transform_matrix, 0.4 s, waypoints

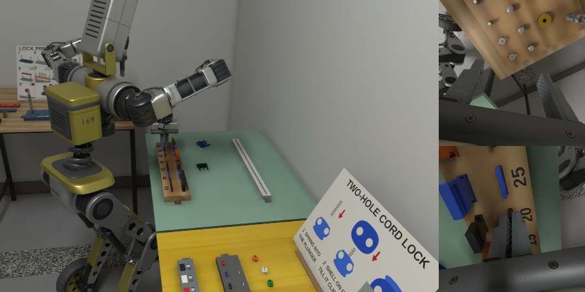R 289 -51 41, 0 0 -100, -81 58 0, 3. L 381 410 223, 0 0 -100, 98 17 0, 70. Base. Camera -660 -1143 790, 69 57 -45, 66 -74 7
right matrix: -0.581 -0.814 0.003 0.289 -0.814 0.581 0.001 -0.051 -0.002 -0.002 -1.000 0.041; gripper: 0.003
left matrix: -0.174 0.985 -0.002 0.381 0.985 0.174 -0.002 0.410 -0.002 -0.003 -1.000 0.223; gripper: 0.070
base: 0.000 0.000 0.000

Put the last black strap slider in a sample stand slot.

right matrix: -0.582 -0.813 0.004 0.289 -0.813 0.582 0.000 -0.052 -0.002 -0.003 -1.000 0.039; gripper: 0.013
left matrix: -0.174 0.985 -0.002 0.381 0.985 0.174 -0.002 0.410 -0.002 -0.002 -1.000 0.223
